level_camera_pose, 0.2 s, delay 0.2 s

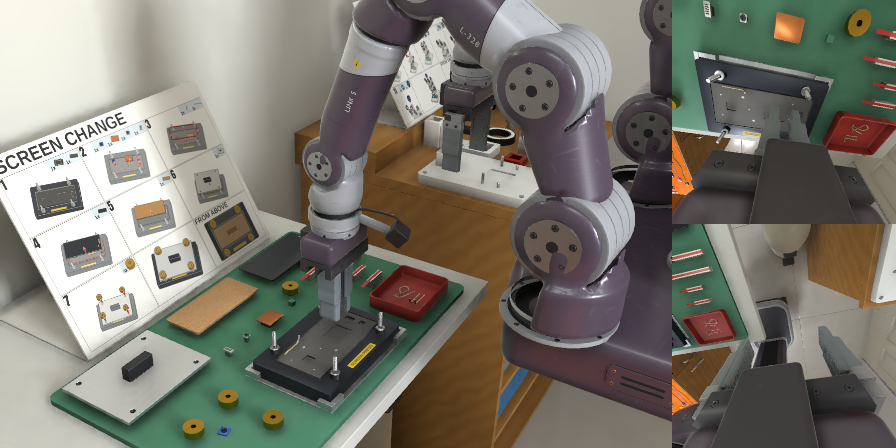R 215 506 1210, 0 100 0, 54 0 84, 94. L 3 614 921, 1 100 1, 53 -1 85, 16. Base. Camera 682, 0 47 88, 100 -1 0
R554626552500600500554500584094 L501654480501600501553499585016 B500500500

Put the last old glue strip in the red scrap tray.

L491656470500600500553500585016
